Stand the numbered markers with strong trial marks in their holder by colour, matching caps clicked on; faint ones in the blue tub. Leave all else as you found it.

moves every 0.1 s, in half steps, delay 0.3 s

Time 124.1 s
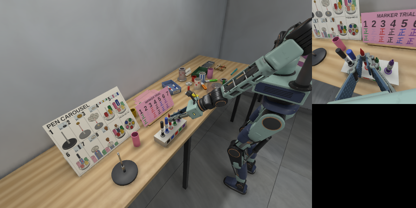C536 R513649414424560525530499595014e618539376

R504510499501500504500e494508501
R504510499501500504500e492504503
R502512500e494508501
R500512500e494508501
R500510498e494508501
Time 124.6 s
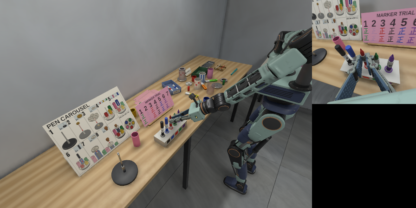C536 R515652414421556526531499595014e620544373

R500508498e496506501
Re498506500
hold
hold
R500500500
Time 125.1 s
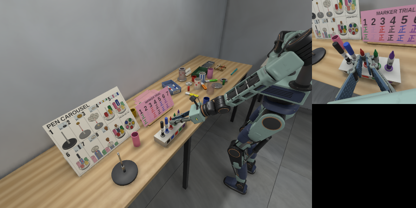C536 R515654414421555526531499595014e619546373

hold
hold
hold
R500500500500500500510
hold
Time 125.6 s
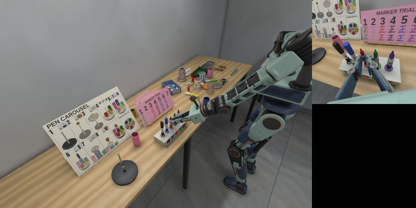C536 R515654414421555526531499595014e619546373

hold
hold
hold
R506488497e504488501
R514468496e507460509
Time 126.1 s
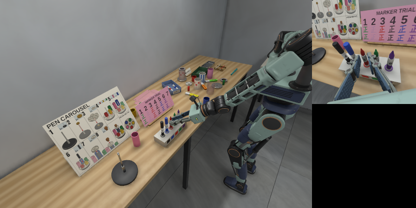C536 R515654414421555526531499595024e619546373

R524442499e507426523
R531420504e515400536
R531416530501498494500e506390556
R524432565502496484500e487392579
R510452594501494478500e468402600
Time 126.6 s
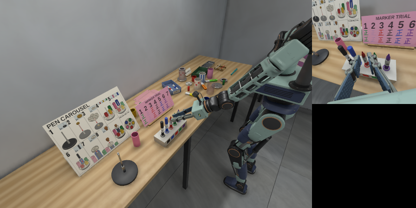C536 R519645413420555526530499595024e620537376

R503468607501494476500e460418613
R502480609502494473500e458432617
R500486609502494473500e463444621
R500492609500492474500e466454626
R504500609498492474500e472466625
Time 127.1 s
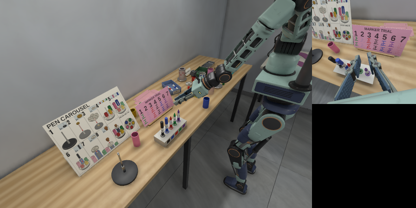C536 R523631433429567523525494597024e616510398

R510506610498492474500
R514514607499490476500
R519524604499490476500
R523532604499490476500
R527538599497490476500
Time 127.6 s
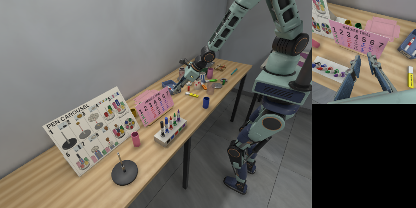C536 R524630462446582518515488598024e607499431

R530544599496490474500
R536546596496490474500
R538544594497490476500
R544540595495490477500
R548534594495490477500
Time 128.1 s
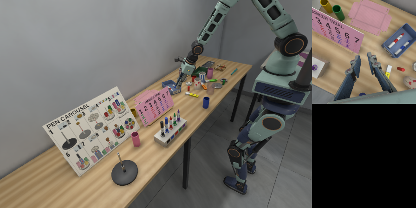C536 R530640489465593512502488599024e603502465

R552528594495490477500
R556520591495490477500
R559518588495490479500
R558518582495490479500
R545522558495492482500
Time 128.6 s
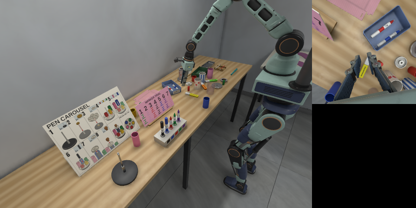C536 R542649514486599505490494599024e605511490

R523528531497496490500
R507522509499498496500
R500510502
hold
hold
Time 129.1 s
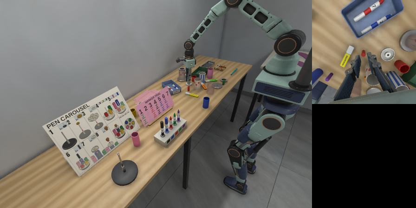C536 R554655530500600499483501599024e608521504

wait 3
R502500500
hold
R502500500
hold
hold
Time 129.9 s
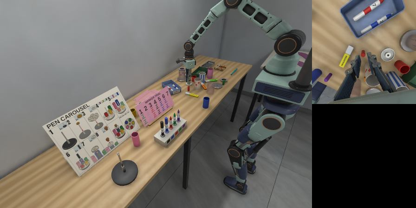C536 R554656530500600500483500598024e607521504

R500514498500500500514
R501528496
R503544495
R503552495
R504550497
R502540500
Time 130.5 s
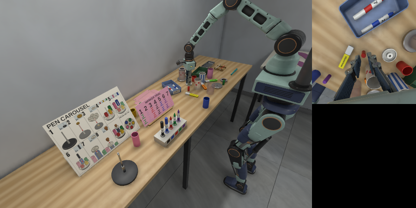C536 R554660530500600500483500598024e606523504

R502526500
R500516500
hold
R500502500
hold
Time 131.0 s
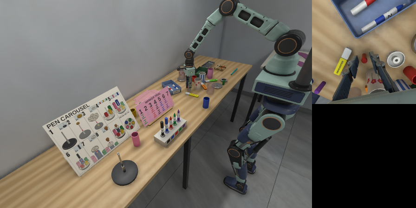C536 R555671529500600500483500598038e603530506

hold
R500500500500500500463
hold
hold
hold
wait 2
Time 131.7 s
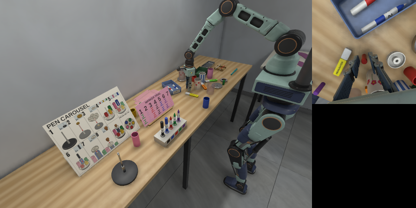C536 R555671529500600500483500598025e603531506

R500488498
R499468496
R493444483500498500500
R482426462500494498500
R474418443500492498500
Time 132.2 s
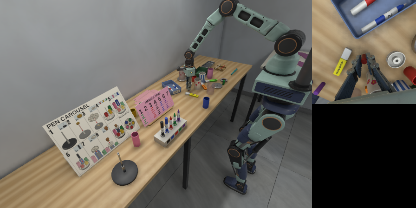C536 R555670529500600500483500598016e603530506

R472420433500492498500
R472424431500492500500
R470426430498490500500
R467428424498490500500
R469434424500492498500
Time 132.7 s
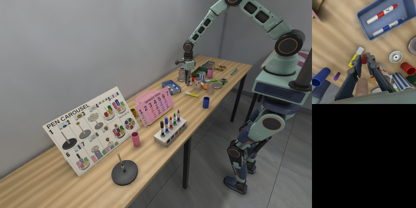C536 R550651518500600500478500597016e605516496

R466442418500492498500
R463452414498490500500
R460460409498490500500
R460470405500492500500
R458480403500492500500
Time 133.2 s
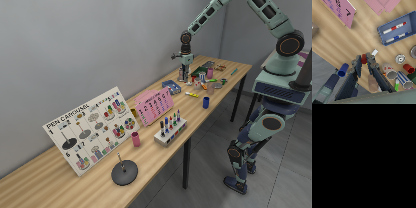C536 R542633497501600501470500595016e607506484

R457490401500490500500
R460498403500490500500
R459500399498492500500
R459502399498492502500
R457500401500490502500
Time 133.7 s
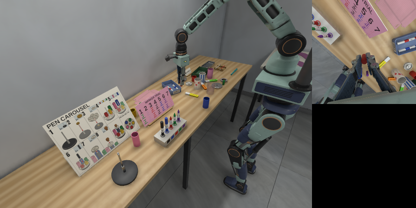C536 R531625472501600500461500592016e602505472

R457500401500490500500
R457500401498492500500
R460502403498492502500
R459502399500490502500
R459506401500490500500
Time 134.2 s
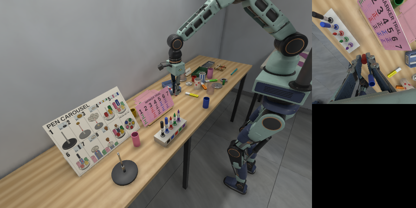C536 R520625444501600500454500589016e594511460

R460514409500492500500
R472522431498494502500
R487530466498496502500
R495524493
R498512502
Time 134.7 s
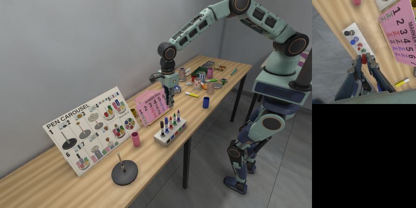C536 R509627418501600500447500584016e584523446

hold
R502500500
hold
hold
R509506505
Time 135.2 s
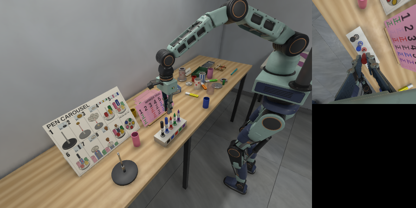C536 R507631413500600500445501584016e582527443

R519512507
R517518506
R508522503
R502526502
R500528500
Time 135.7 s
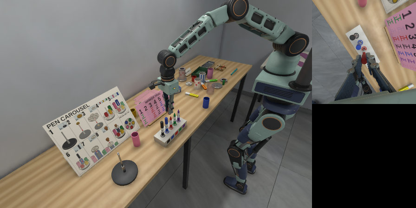C536 R509633414500600500445500584016e583525444

R500528500
R500528500
R500524500
R500518500
R500514502
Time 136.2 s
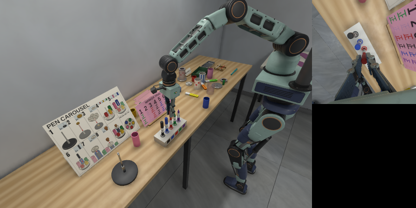C536 R510639415501600500445501584016e582528444

R500514502
hold
hold
R500500500
hold
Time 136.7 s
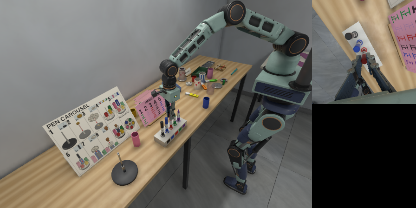C536 R510644415500600499445500584016e581530444

hold
R500502500
R500502500500500500512
hold
hold
hold
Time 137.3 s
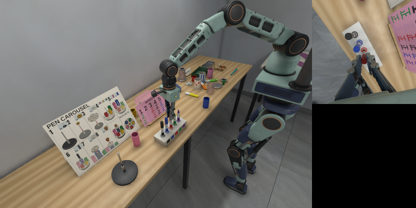C536 R510644415500600500445501584016e581530444

R500498500
R500482500
R502462502
R519444517
R540440541502504500500
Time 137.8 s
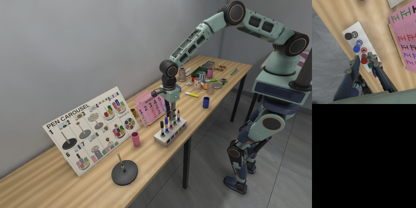C536 R510644415500600500445501584028e581530444

R558454562500506500500
R569476575500508498500
R575492582500508498500
R577498584500508498500
R577500582500506498500
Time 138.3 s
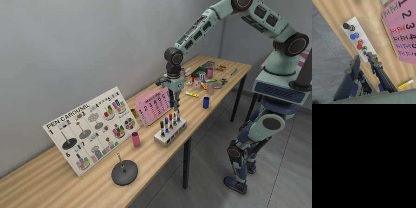C536 R518632423499600500447500585028e589516449

R577500582502506498500
R576498580502508498500
R576498580500508498500
R577500582500508498500
R577500582502506498500
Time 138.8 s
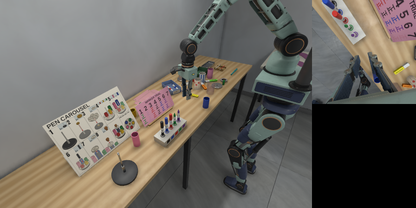C536 R538631445500600500453500588028e602502460

R576500580502506498500
R579500582500508500500
R577500582500508500500
R577498582500508498500
R576500580502506498500
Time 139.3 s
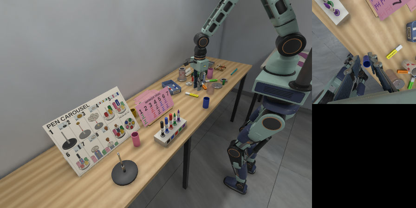C536 R559630467500600500459500591028e616493469

R576504580502506498500
R577508582500508498500
R577510582500508500500
R576514580502508500500
R576518580502508498500
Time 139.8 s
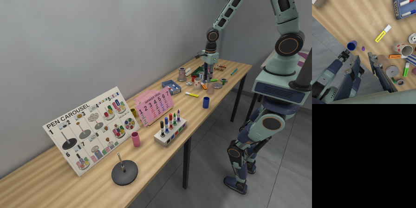C536 R579631489500600500465500594028e628489476

R574524580502506498500
R574528580502506500500
R574532578500508500500
R572534577500508500500
R572538577502508498500
